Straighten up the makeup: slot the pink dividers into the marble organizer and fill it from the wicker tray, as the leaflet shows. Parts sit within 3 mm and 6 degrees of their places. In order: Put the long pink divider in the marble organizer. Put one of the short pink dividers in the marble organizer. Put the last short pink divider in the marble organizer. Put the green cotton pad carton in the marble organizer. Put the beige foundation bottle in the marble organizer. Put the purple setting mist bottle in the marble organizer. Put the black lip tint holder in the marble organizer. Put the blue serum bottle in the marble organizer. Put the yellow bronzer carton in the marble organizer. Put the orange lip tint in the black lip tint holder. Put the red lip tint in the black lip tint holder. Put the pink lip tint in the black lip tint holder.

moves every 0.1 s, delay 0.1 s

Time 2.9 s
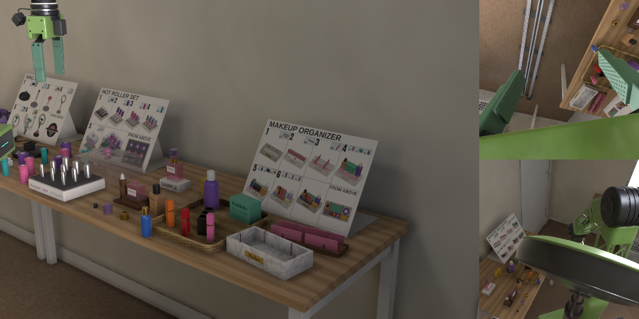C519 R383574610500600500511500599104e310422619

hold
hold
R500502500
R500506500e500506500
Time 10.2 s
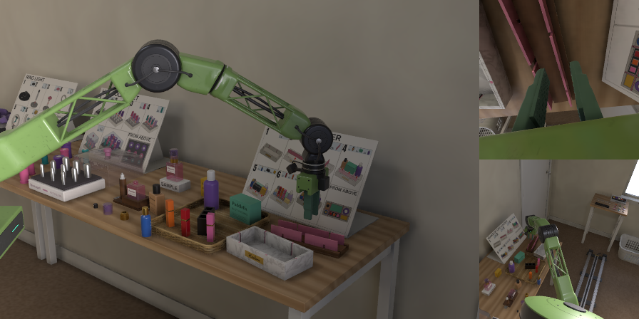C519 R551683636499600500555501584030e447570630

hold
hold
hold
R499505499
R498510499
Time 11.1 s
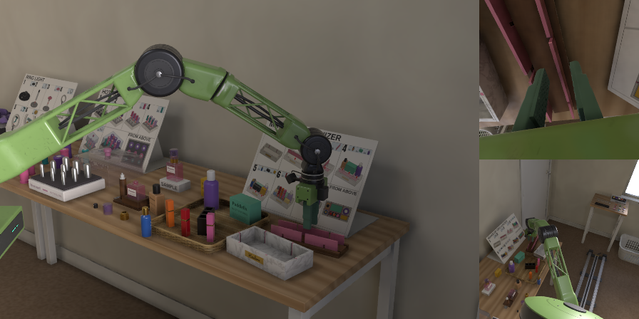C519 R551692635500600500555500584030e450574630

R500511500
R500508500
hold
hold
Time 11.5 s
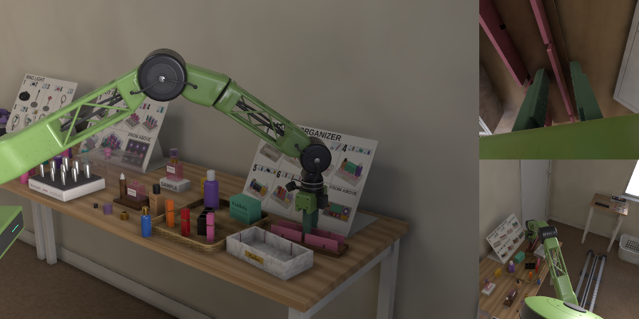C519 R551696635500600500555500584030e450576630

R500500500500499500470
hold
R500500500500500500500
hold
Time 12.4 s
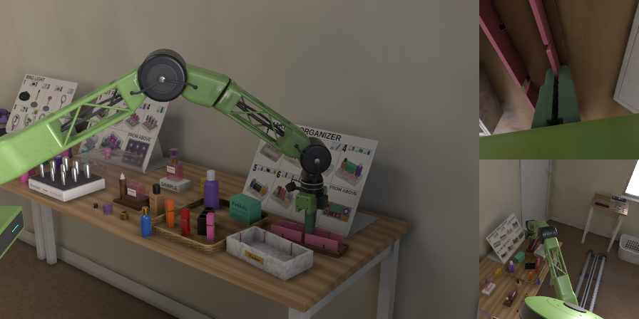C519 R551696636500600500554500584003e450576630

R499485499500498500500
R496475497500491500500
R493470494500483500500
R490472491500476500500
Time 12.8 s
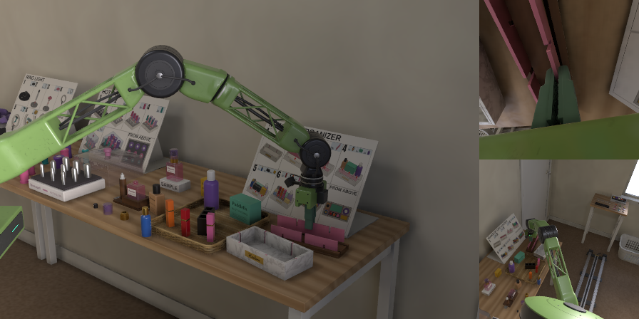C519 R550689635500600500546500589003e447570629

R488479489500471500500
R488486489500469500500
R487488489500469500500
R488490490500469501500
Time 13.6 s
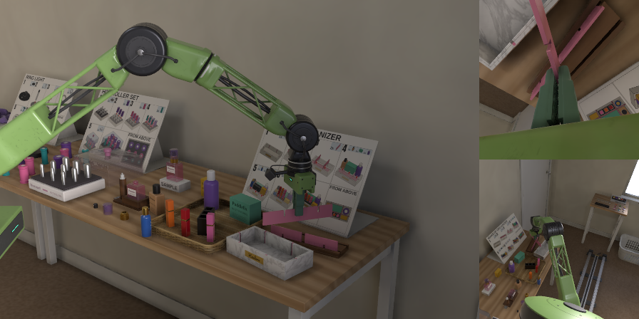C519 R539677625500600500460500591003e438556623

R488497489500469500500
R488497489500469500500
R487497489500469500500
R487499489500469500500
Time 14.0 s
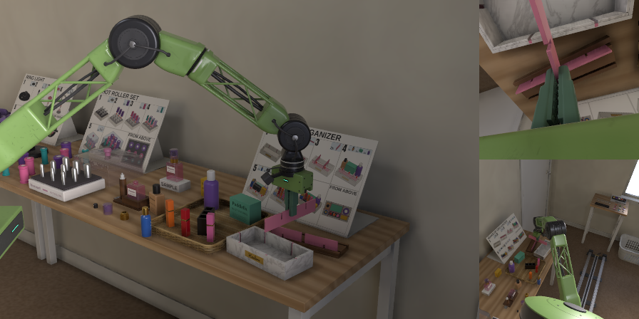C519 R534676621500600500423500563003e434552620

R487500489500469501500
R488500489500468501500
R488501488500468500500
R488501489500469500500
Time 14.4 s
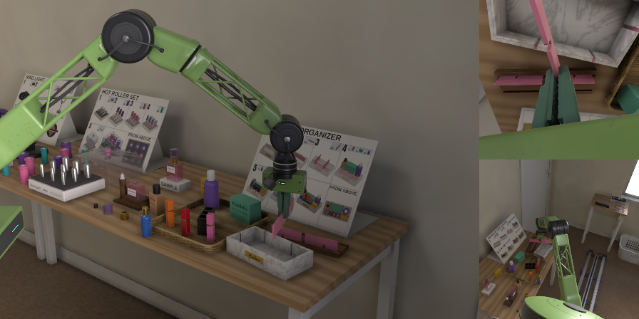C519 R529676616500600500402499521003e432548617

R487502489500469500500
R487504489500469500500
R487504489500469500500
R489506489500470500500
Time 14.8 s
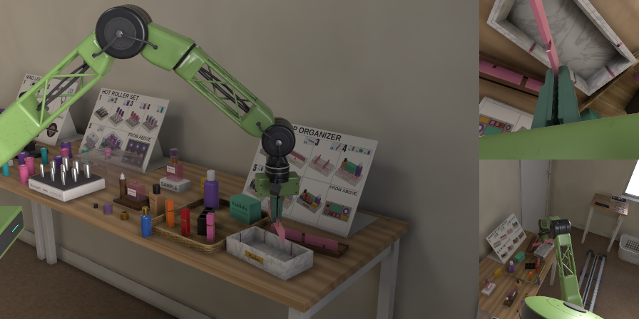C519 R523677611500600500403500475003e429546615

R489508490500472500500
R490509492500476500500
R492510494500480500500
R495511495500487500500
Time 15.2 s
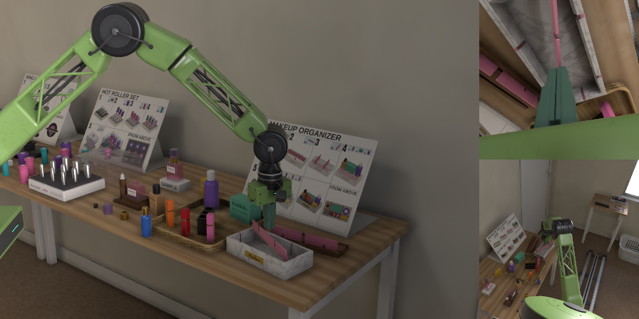C519 R518680607500600500420500440000e429545613

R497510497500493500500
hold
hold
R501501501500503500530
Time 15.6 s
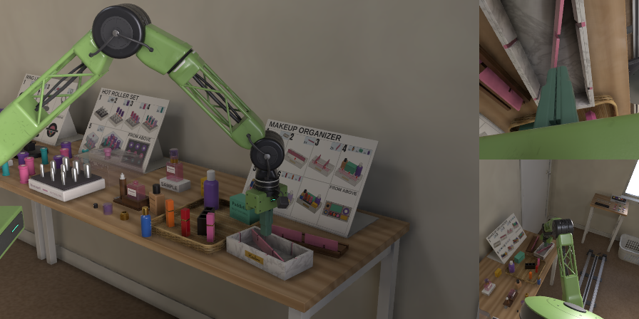C519 R517684606500600500426500432000e429546612

R501502501500507500500
R502504502500512500500
R503505503500516500500
R505507503499518500500
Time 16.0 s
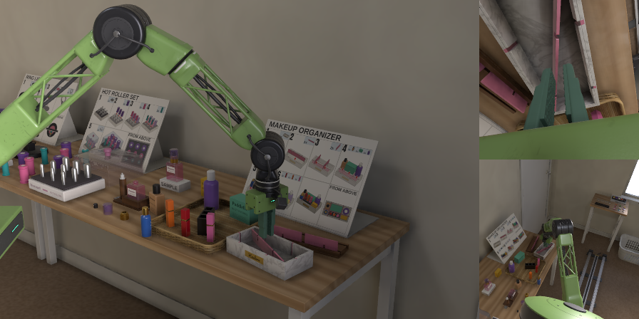C519 R518685607500600500418500442027e430547612

R504509503499518500500
R502514502500513500500
R501519501500507500500
R501518501500503500500
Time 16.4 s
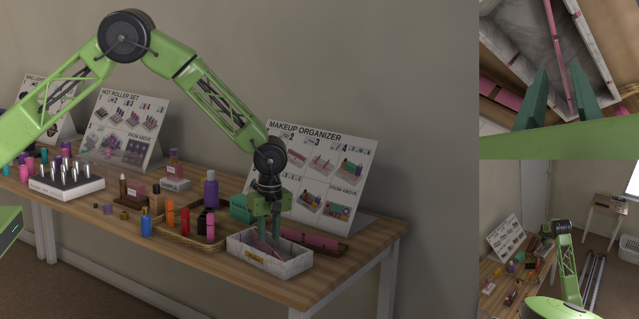C519 R519690608500600500408500462030e433551613

R500514501
R500510500
R500507500
R500503500
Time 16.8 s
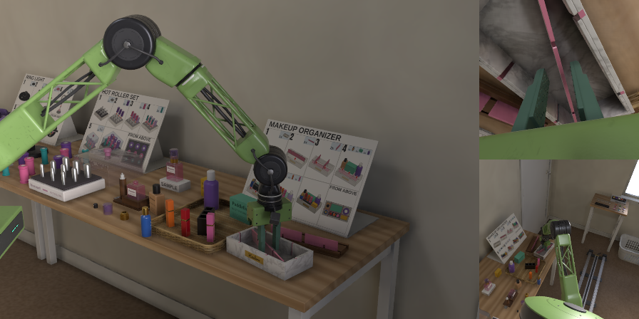C519 R520695608500600500407500463030e435553613

R500501500
R500500500500500500470
hold
hold
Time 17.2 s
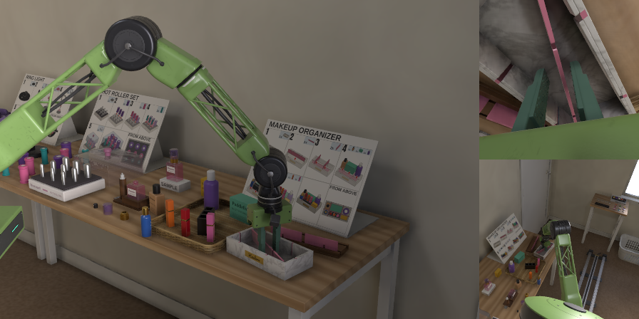C519 R520696608500600500407500463023e436553613

hold
hold
hold
hold
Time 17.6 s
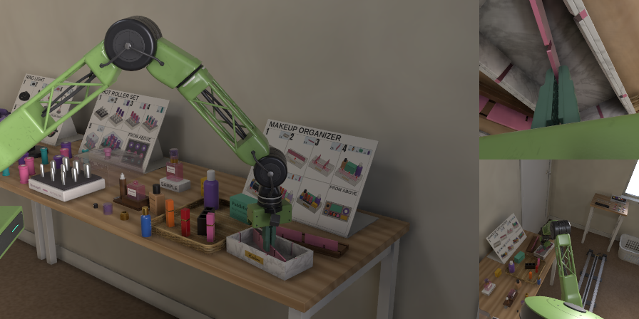C519 R520696608500600500407500463003e436553613

hold
R500494500
R500487500
R500479500
R500476500
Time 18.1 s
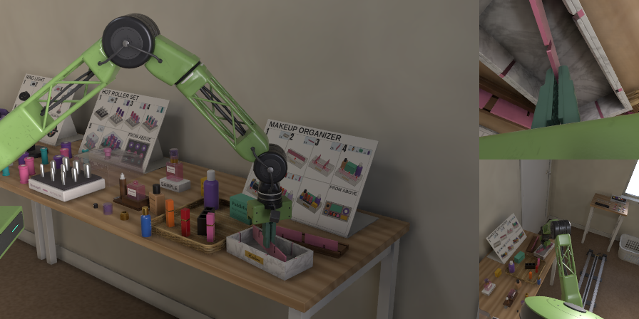C519 R520691608500600500407500463003e433551613

R500477500
R500482500500499500500
R499490499500494500500
R498494498500488500500
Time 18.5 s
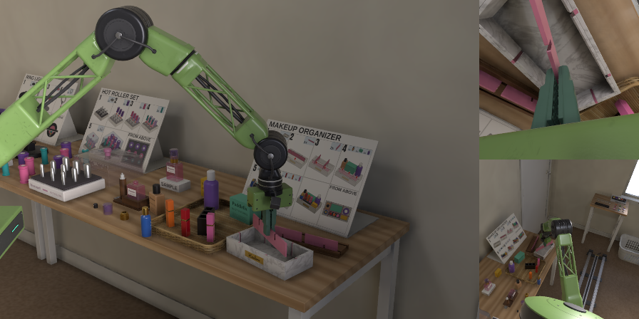C519 R519683608500600500408500460003e430547613

R497497497500484500500
R497501496500482500500
R497503496500483500500
R498504497500485500500
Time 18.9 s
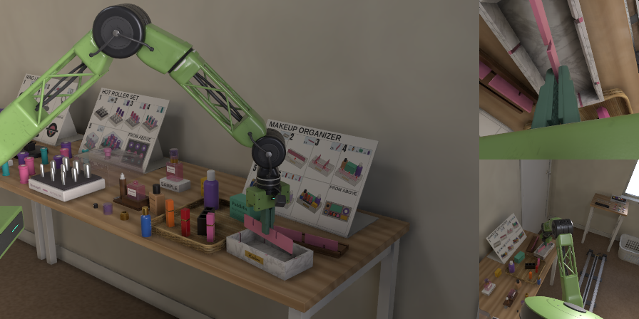C519 R518683607500600500421500439003e429546612

R498502499500491500500
R499501499
hold
hold
hold
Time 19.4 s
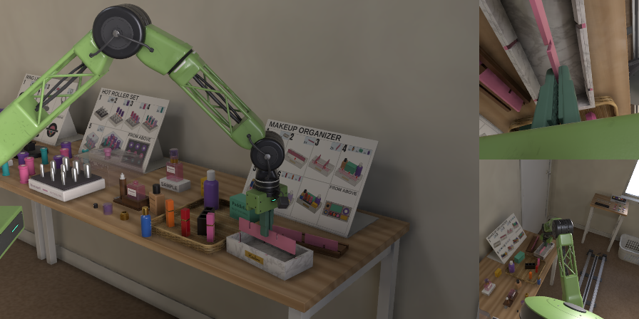C519 R518684606500600500426500432003e429546612

R501502500500499499500
R501504500
R501505500
R500505500
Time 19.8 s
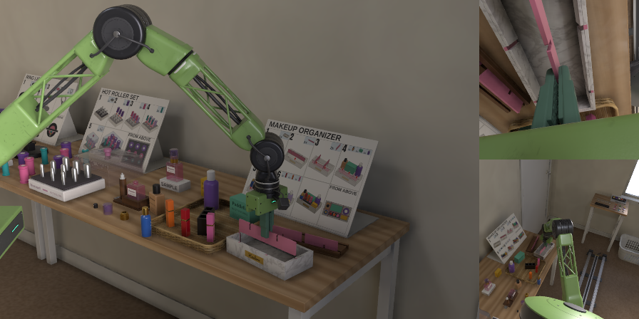C519 R518685606501600500427500432003e430547612

R500506500
R500506500
R500506500
R500506500
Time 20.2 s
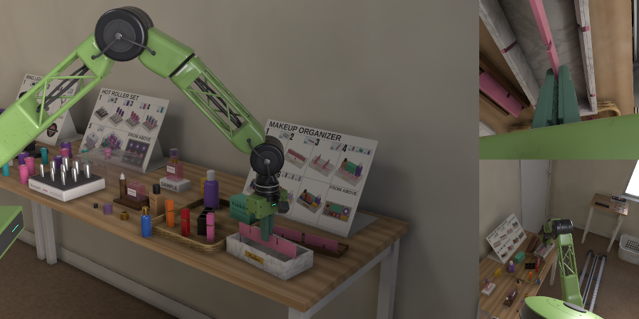C519 R518688606501600500427500432003e431548612

R500506500
R500506500
R500506500
R500506500
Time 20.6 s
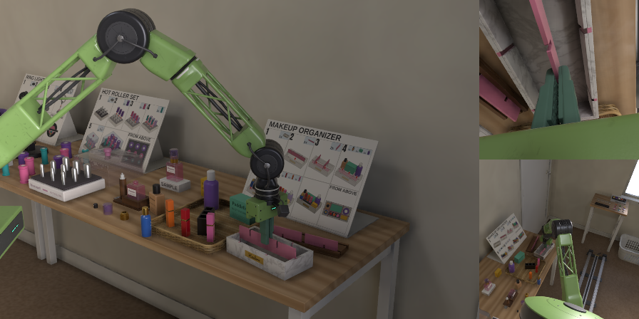C519 R518690606501600500427500432003e432549612

R500505500
R500505500
R500505500
R500506500
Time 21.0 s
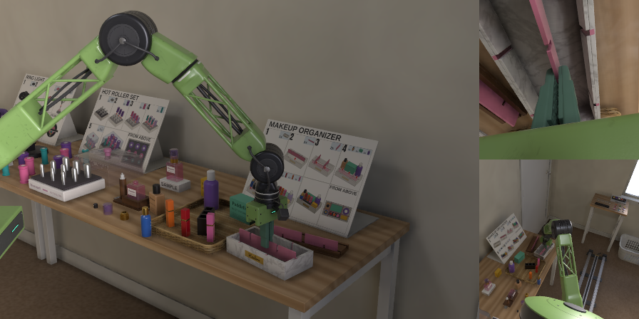C519 R518693606501600500427500432003e433550612

R500506500
R500506500
R500505500
R500505500
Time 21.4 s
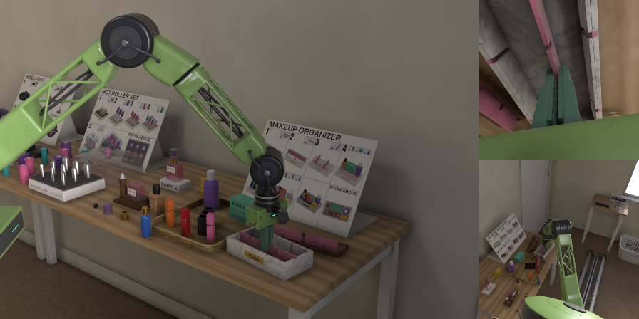C519 R518695606501600500427500432003e434552612

R500503500
hold
R500501500500500500500
hold
R500501500500500500510
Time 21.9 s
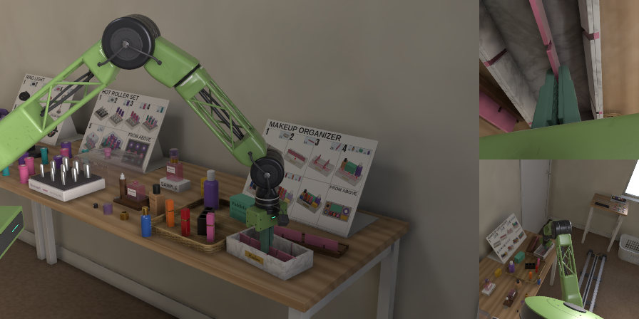C519 R518696606500600500427500432003e435552612

R500501500500500500507
hold
hold
hold
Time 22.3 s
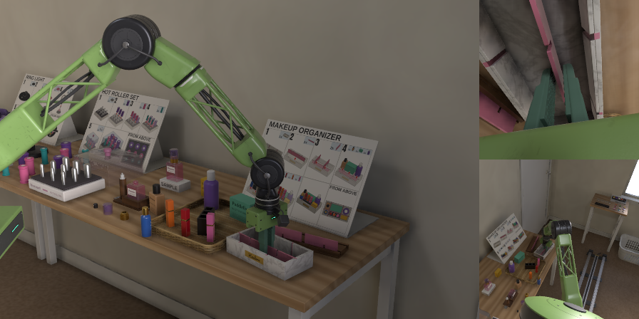C519 R518696606500600500427500432013e435552612

hold
R500493500
R501486501499500499500
R505478504496498496500
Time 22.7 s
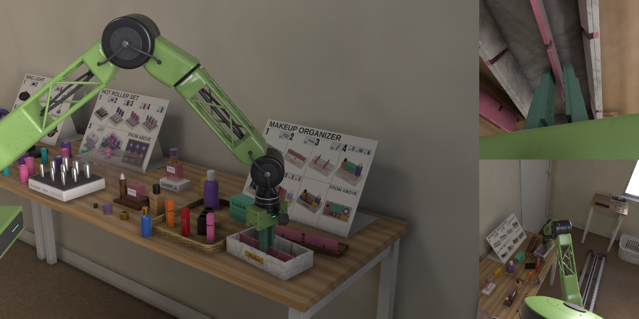C519 R518693606501600500427500432013e433551612

R509474508493497494500
R513476513491496491500
R515483515489495489517
R517489516488495488500
